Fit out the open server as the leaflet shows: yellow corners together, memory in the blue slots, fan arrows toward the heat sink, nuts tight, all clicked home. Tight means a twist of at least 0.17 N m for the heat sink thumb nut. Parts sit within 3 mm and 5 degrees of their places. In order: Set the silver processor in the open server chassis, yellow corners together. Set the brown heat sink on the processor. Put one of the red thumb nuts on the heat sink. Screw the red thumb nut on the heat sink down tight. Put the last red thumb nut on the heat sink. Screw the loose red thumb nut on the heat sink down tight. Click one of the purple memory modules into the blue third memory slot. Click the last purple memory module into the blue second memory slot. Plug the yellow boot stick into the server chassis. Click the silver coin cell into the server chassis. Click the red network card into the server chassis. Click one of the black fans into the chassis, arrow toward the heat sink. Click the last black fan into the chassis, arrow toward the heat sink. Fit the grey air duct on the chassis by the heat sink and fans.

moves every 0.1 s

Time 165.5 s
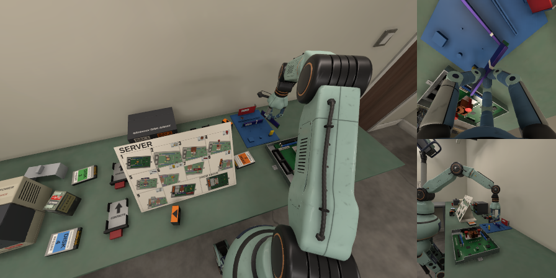C553 R584649401500600500588499547000t500490645i504505645m494505644e565549325

R523496478500541499500
R523496478499540500500
R523496478499540500500
R523496479500540500500
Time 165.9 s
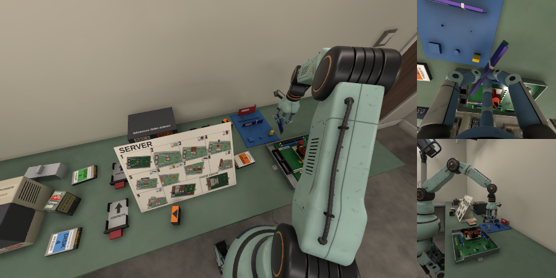C553 R594648391501600499599499488000t500490645i504505645m494505644e569543320

R523496479500540500500
R523496479499540500500
R523496478499540500500
R523497478500540500500
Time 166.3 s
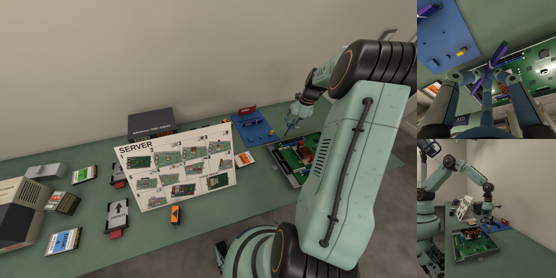C553 R604646382500600499575499434000t500490645i504505645m494505644e573539315

R521498480500540500500
R520502481499539500500
R517516485499530500500
R513528489500520500500
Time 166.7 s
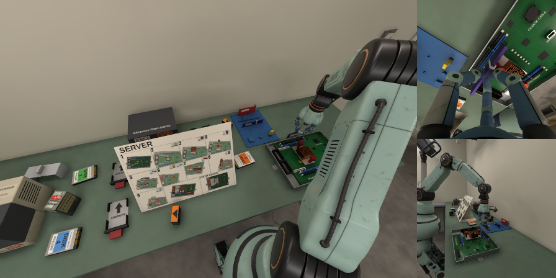C553 R612648375499600499537499407000t500490645i504505645m494505644e578538313

R507531493500510499500
R502526498
R500515500
hold
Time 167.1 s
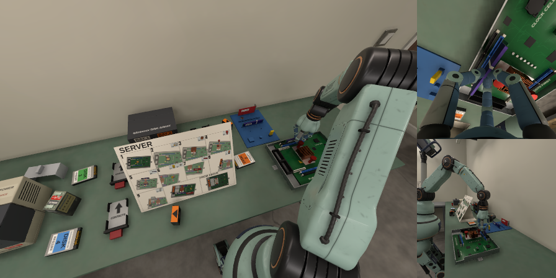C553 R614659373499600499529499404000t500490645i504505645m494505644e580542315

hold
hold
R499501500
R499503500
R500504500
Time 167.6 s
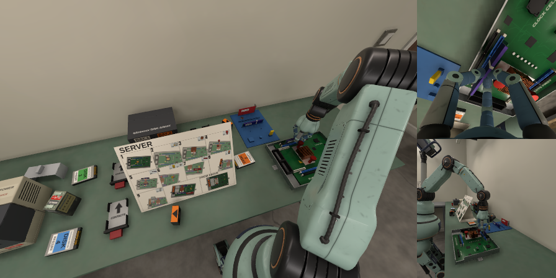C553 R614660373500600499529499404000t500490645i504505645m494505644e580542316

R500504501
R500504501
R499505500
R500504500500499500500
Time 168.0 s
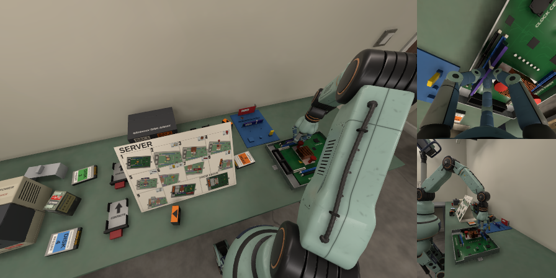C553 R613662373500600499529499404000t500490645i504505645m494505644e580543317

R500503500
R500503500
R500503500
R500503500
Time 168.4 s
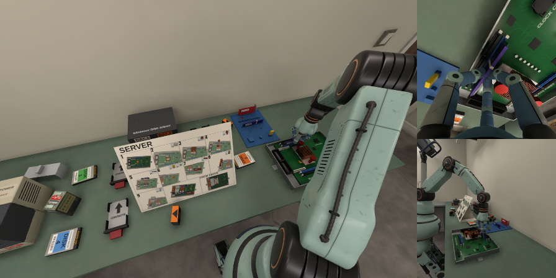C553 R614663373500600499530499405000t500490645i504505645m494505644e581544317

R500503500
R500503500
R500504500
hold
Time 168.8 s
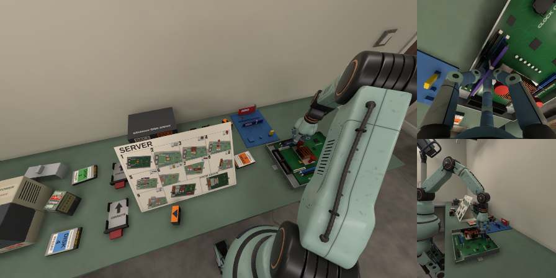C553 R614663374500600499530499405000t500490645i504505645m495505644e581544317

R500500500m536477458
hold
hold
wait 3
R500503500
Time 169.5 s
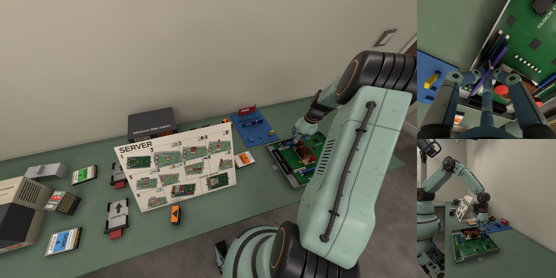C553 R614663373500600499530499405000t500490645i504505645m494505644e581544317

R499506500
R500508500
R500509500
R500511500t500533473
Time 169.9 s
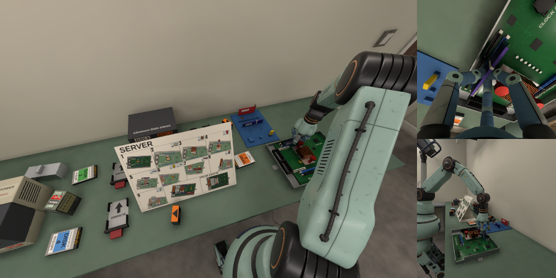C553 R614664374500600499530499405000t500491644i504506645m495506644e581544318

R500512500
R500514500
R500514500
R499514500
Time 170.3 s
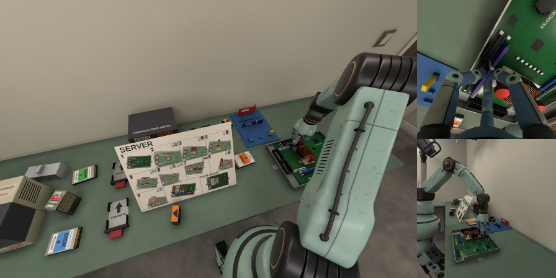C552 R614665374500600499530499405000t500491644i503506645m495506643e581545318

R499512500
R500510500
R500507500
R499505500
R499502500
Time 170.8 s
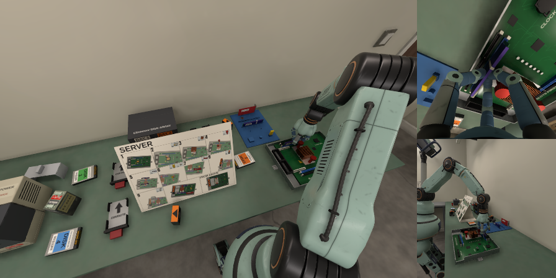C553 R614665374500600499530499405000t500491644i504506645m495506643e581545318

hold
hold
R500500500
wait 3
Rt500529479i466477462m533479466
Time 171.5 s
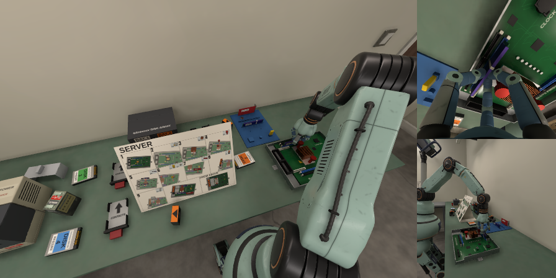C553 R614665374500600499530499405000t500491644i504506645m495506644e581545318

R499501500t500513492i483488487m516490488
R499502500t500499500i501500500m499500500
Rt500497500i503501500m497501500
Rt500496500i505502500m495502500
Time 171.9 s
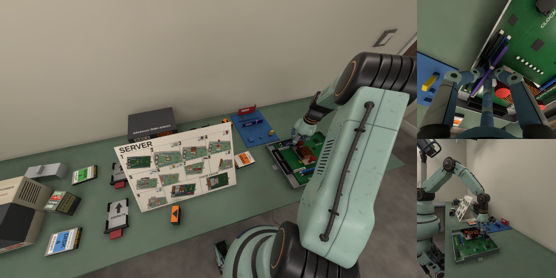C553 R613665374500600499530499405006t500487645i506507646m492507644e581545318

R500502500t500489501i513505500m490504501
Rt500487501i515505501m488504502
Rt500493501
Rt500499501i506501501
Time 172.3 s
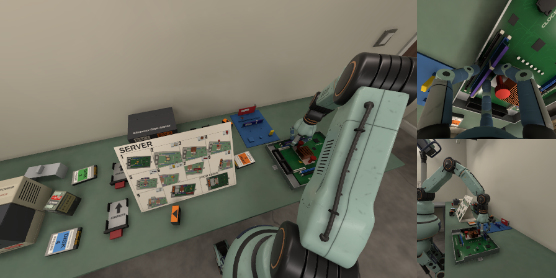C553 R613665373500600499530499405029t500477645i520512646m481511646e581545318

hold
R500499500t500500501i500499500
R500489500t500499501i499500500m500500501
R500476500
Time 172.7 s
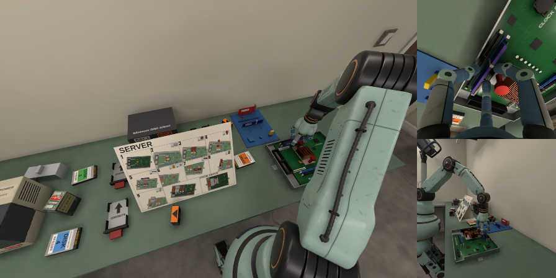C553 R613662373500600499530499405030t500477647i521511647m480512646e581544317

R497462502500499500500
R493453505499496500500
R489463509499483500500
R485481512500468500500
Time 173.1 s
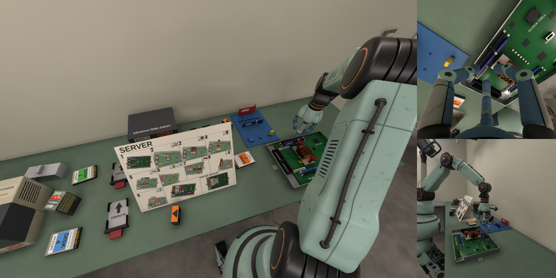C553 R610646376500600498546499411030t500477647i520512647m480512647e576537313

R482496514500460501500
R480500517500459501500
R479502517500459500500
R477503517500458500500
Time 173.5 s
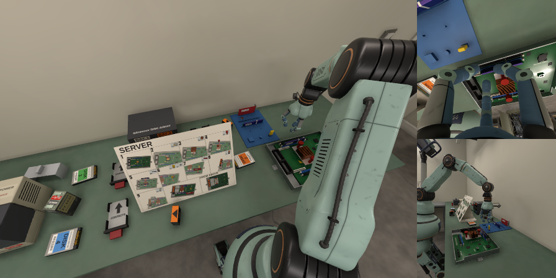C553 R601646383501600499589499455030t500477647i520512647m480512647e572538315

R477503518500458500500
R478503518500459501500
R478503517500459501500
R478503517501459501500
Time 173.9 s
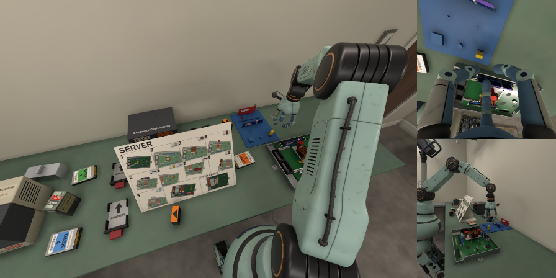C553 R592647390501600499600499508030t500477647i520512647m480512647e568541319

R477502518501458501500
R477502518500458500500
R478503517500459500500
R478502517500458501500
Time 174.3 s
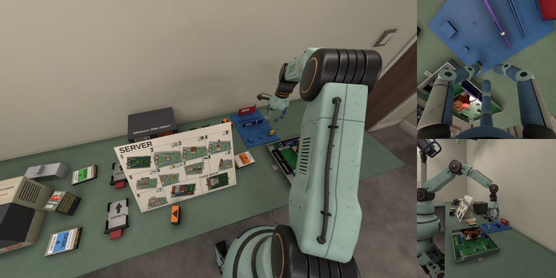C553 R581648398500600500571500571030t500477647i520512647m480512647e564545323

R478502517500459501500
R478503518500459500500
R478503518500458500500
R479504517500458501500
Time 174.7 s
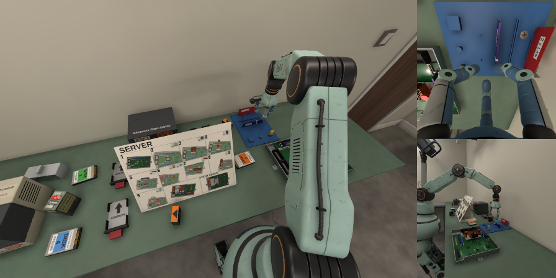C553 R571649406500600499515501599030t500477647i520512647m480512647e560550327

R481507515500461501500
R483511513500463500500
R487518509500475500500
R493523506
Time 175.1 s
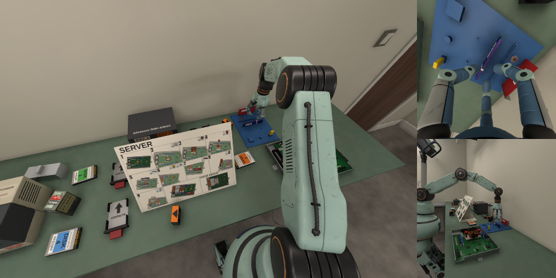C553 R565654410500600499473501596030t500477647i520512647m480512647e557557331

R497518503501498500500
R499508501
hold
hold
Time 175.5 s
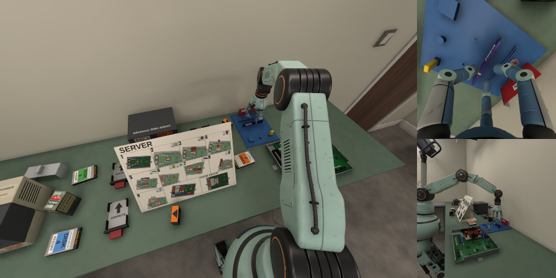C553 R564658411500600500471500596030t500477647i520512647m480512647e557559333

R500502499500501500500
R501505498
R501507499
R500508500
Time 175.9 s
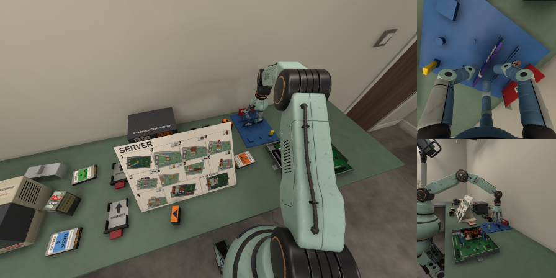C553 R565661411500600500472500596030t500477647i520512647m480512647e557560333

R500510500
R500511499
R500511499
R500510499
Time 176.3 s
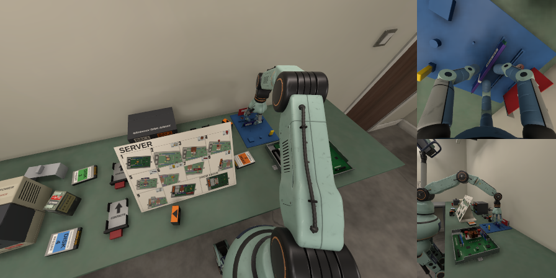C553 R565665411500600500472500596030t500477647i520512647m480512647e557562334

R500506500
hold
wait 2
Rt500506500i496498500m505497500
hold
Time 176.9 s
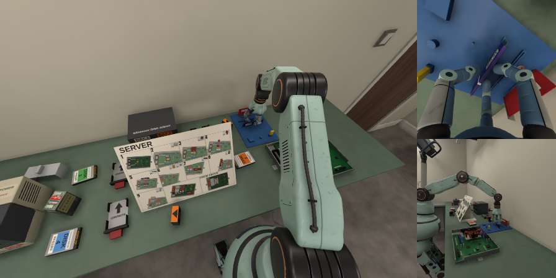C553 R565666411500600500472500596026t500480647i519511647m482510647e557563334

Rt500506500i496498500m505497500
Rt500506500i496497500m505497500
Rt500506500i496497500m505497500
Rt500506500i496497500m505497500
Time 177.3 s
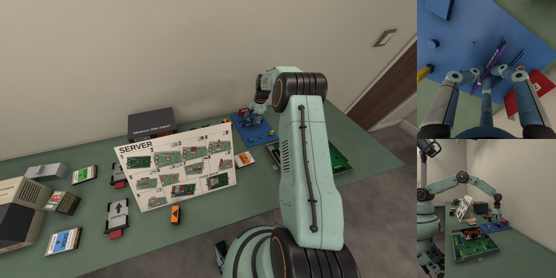C553 R565666411500600500472500596014t500486647i515508647m487508647e557563334

Rt500506499i495498500m505497499
Rt500501499i495497500m506496499
Ri500500499m506496499
Ri501500499m506496499
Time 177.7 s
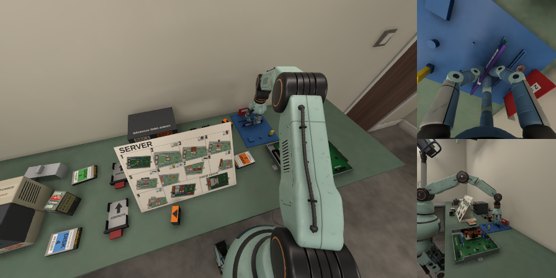C553 R565666411500600500472500596008t500487647i511507647m492506648e557563334

Rt500503499i498498499m502498499
Rt500518490i479487487m520487485
Rt500531479i464479469m534479466
Rt500539468i460476454m539475450
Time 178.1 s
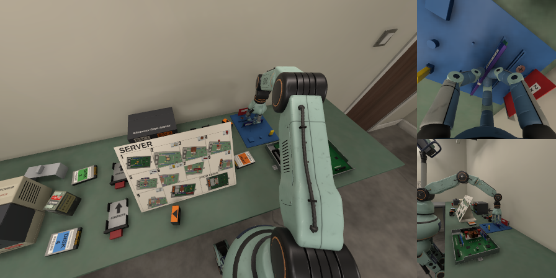C553 R565666411500600500472500596001t500489646i506505645m496505646e557563334

hold
Rt500536470m538475452
hold
hold
R500493500
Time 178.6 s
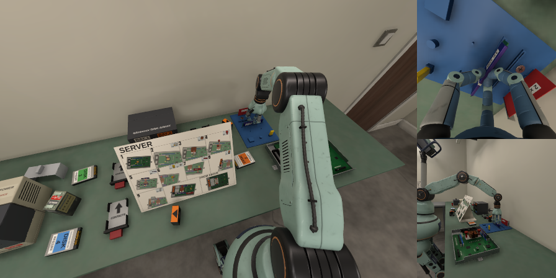C553 R565666411500600500472500596000t500490645i505506644m496506645e557563334

R500485499
R501472499
R504464496
R514465483
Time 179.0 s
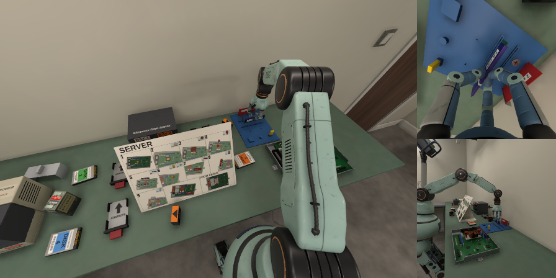C553 R565656410500600500472500596000t500491645i505506644m496506645e557556331

R526474467
R534483457
R537491454
R538494453
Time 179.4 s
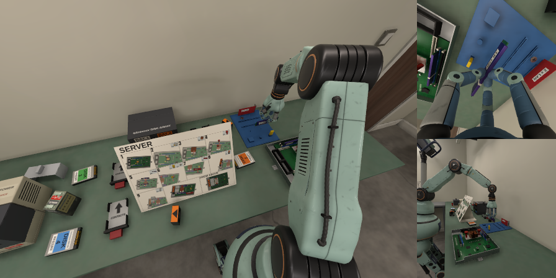C553 R577648396500600501472499596000t500491645i505506644m496506645e562541320

R537494453
R537494453499500500500
R538494452
R537494453
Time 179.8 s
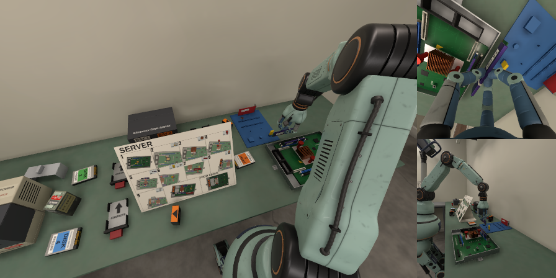C553 R593645375500600500472499596000t500491645i505506644m496506645e568530308

R537494454499500500500
R538495453
R538495453
R538498453
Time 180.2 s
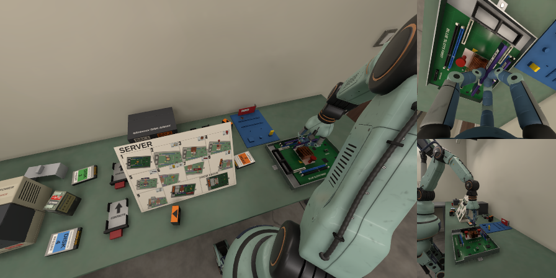C553 R612643353499600500472499596000t500491645i505506644m496506645e574524298

R536504455
R527522467
R517539479498500500500
R508539490
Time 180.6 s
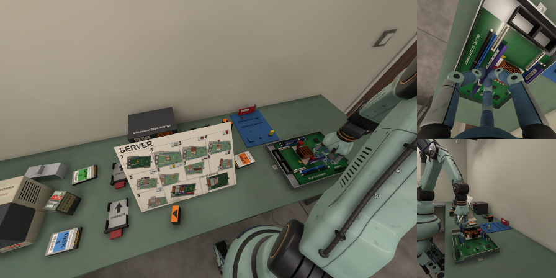C553 R624651338499600499472500596000t500491645i505506644m496506645e582526296

R502529497
R500515500
R499505500
hold
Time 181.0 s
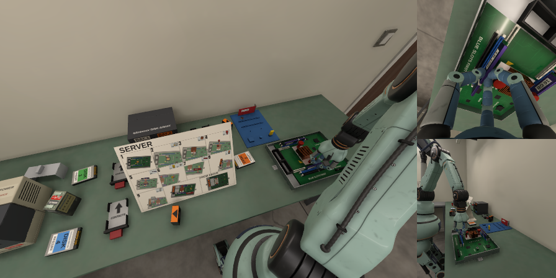C553 R624659337499600499472501596000t500491645i505506644m496506645e585530299

R500500500
hold
R500502500
R500503500501501500500
R501504500
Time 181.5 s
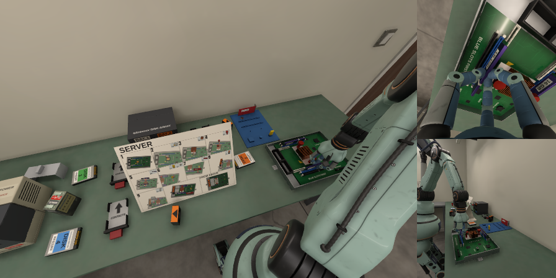C553 R624660337499600499472501596000t500491645i505506644m496506645e585530299

R501504500
R501504500501500499500
R500504500
R500503500
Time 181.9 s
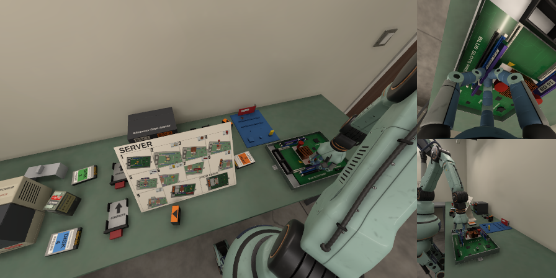C553 R625662337500600500473500596000t500491645i505506644m496506645e586531300

R500503500
R500502500
R500502500
R500503500t500535471
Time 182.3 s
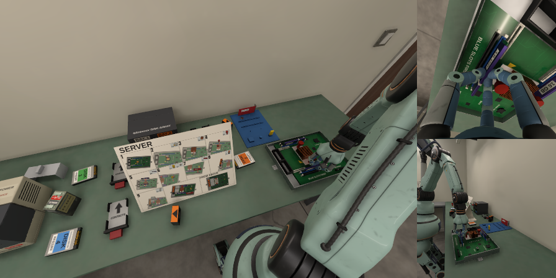C553 R624663337500600500473500596000t500491645i505506644m496506645e586531300

R500503500
R500504500
R500504500
R500500500i463476456
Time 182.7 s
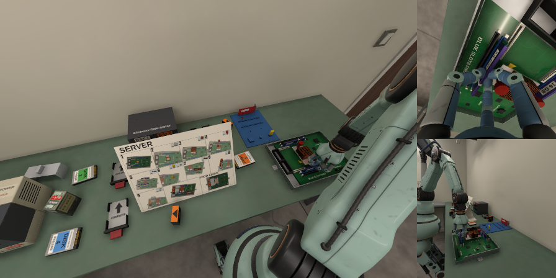C553 R625663337500600500473500596000t500491645i505506644m496506645e587531301

hold
hold
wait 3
R500503500
R500505500
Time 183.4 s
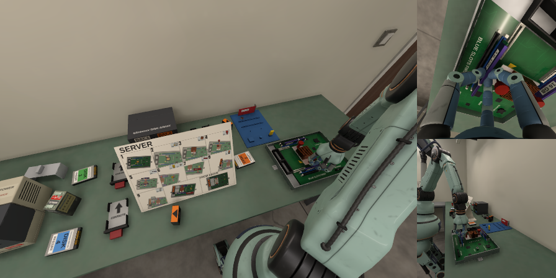C553 R625663337500600500473500596000t500491645i505506644m496506645e587531301

R500506500
R500508500
R500509500
R500510500t500535472
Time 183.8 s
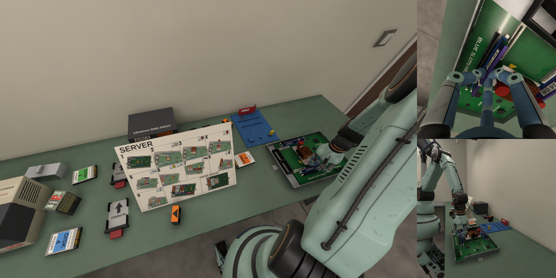C553 R625664337500600501473500596000t500491645i505506644m496506645e587532301

R500511500
R500513500
R500514500
R500515500m537475453
hold
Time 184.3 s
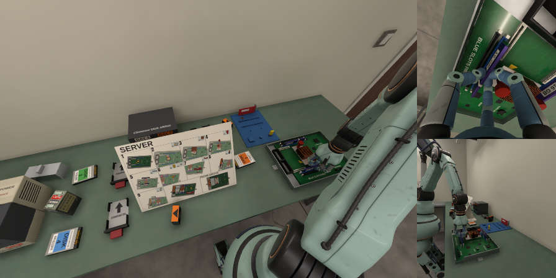C552 R625665337501600501473499596000t500491645i505506644m496506645e588532302

hold
R500512501
R500509501
R500507501
R500504501500500501500
hold
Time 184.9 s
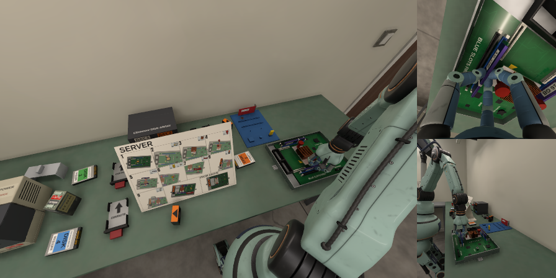C553 R625664337500600501473500596000t500491645i505506644m496506645e587532301

hold
R500506500
R500508501
R500510501
R500512500
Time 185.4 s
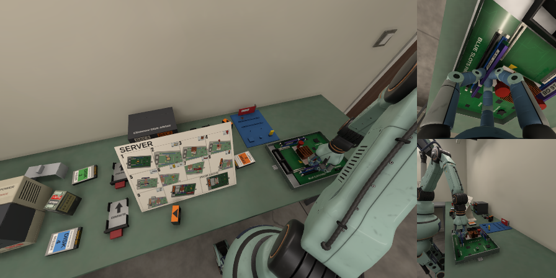C552 R625665337500600501473499596000t500491645i505506644m496506645e588532302

R500514501
R500516501
R500517501
R500519501
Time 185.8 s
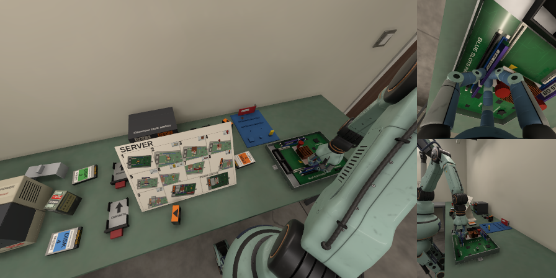C552 R625665338500600501473499596000t500492644i505506644m496506645e588532302

hold
hold
R500514501
R500510501
R500506501
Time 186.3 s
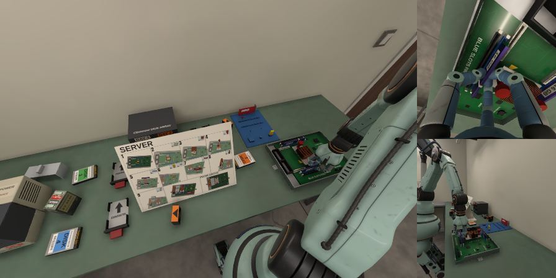C552 R625665337500600501473499596000t500492644i505506644m496506645e588532302

R500503501
R500503500
R500503500
hold
hold
